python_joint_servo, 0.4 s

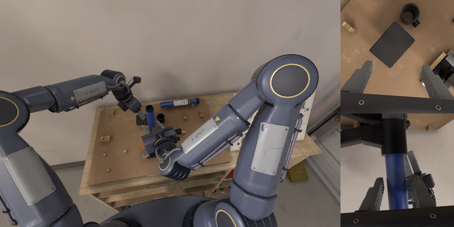R joints -7 35 47 142 -131 75 -49, 406 -3 237, 90 22 -36, -24 97 0, 42. L joints 4 44 30 83 146 -58 -17, 549 62 169, 10 -23 -97, -80 -60 6, 77. Torso joints 514. Base. Camera 49 -13 724, 64 -11 -76, -17 -99 0
right.servo_j([-0.116, 0.617, 0.823, 2.478, -2.278, 1.312, -0.857])
right.gripper.move(0.042)
left.servo_j([0.068, 0.767, 0.524, 1.452, 2.548, -1.008, -0.302])
left.gripper.move(0.077)
torso.move(0.514)
base.move(0.000, 0.000, 0.000)

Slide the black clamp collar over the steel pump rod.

right.servo_j([-0.132, 0.542, 0.896, 2.527, -2.168, 1.319, -0.852])
left.servo_j([0.409, 0.944, 0.880, 1.442, 2.507, -0.937, -0.744])
left.gripper.move(0.083)
